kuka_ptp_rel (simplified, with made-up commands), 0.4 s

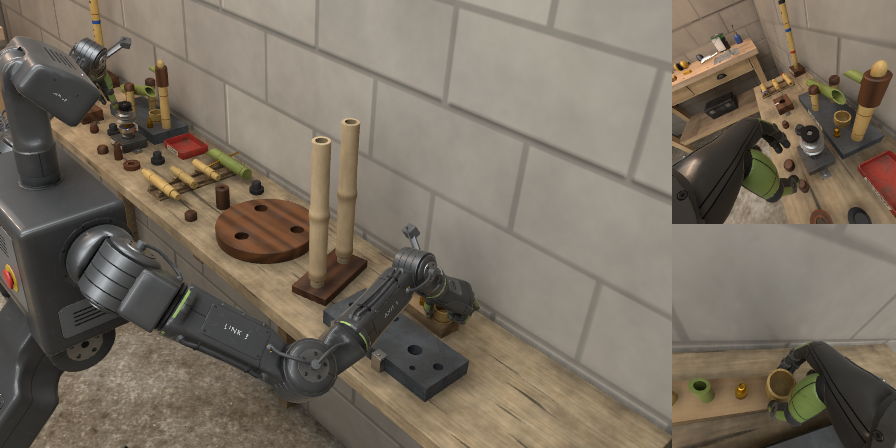R joints 47 41 -31 73 39 -64 50, 649 -367 43, 17 29 -94, 85 -52 -1, 44, tips 15 17 125, 24 72 125, 6 79 125, -10 40 66, -22 39 59. L joints 48 68 -13 61 30 -82 68, 468 740 174, 31 -1 -95, -1 -100 0, 42, tips 15 -18 124, 24 -75 125, 6 -75 125, -10 -40 66, -21 -39 59. Torso joints 343. Base. Camera -299 -1071 971, 57 63 -53, 76 -65 4

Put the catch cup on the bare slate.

R: GRIP(26.6)
R: SET_thumb({thumb_x 0.2, thumb_y 10.5, thumb_z -2.1})
R: SET_index({index_x -1.1, index_y -7.9, index_z -1.6})
R: SET_middle({middle_x 0.3, middle_y -7.1, middle_z -1.3})
R: SET_ring({ring_x 0.1, ring_y -0.1, ring_z -4.4})
R: SET_little({little_x 1.2, little_y 0.0, little_z -5.3})
L: GRIP(41.9)
